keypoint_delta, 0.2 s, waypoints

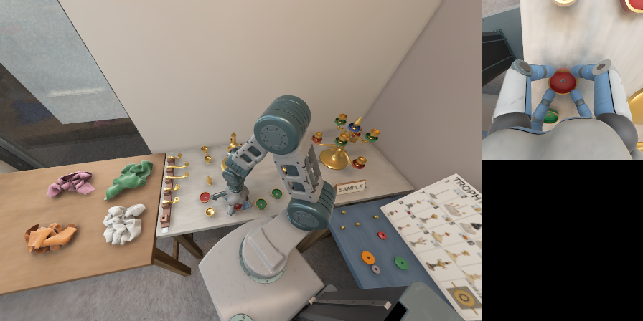R -20 749 346, 0 100 0, 41 0 91, 49, tips 0 -34 157, 34 0 157, 0 35 157, -34 0 157. Base. Head -33 51. Camera 1549, 0 77 63, 100 0 0

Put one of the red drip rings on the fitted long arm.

R500481501507501513495501486t500512496i484500494m500481492r517500494 B500500500 E500500
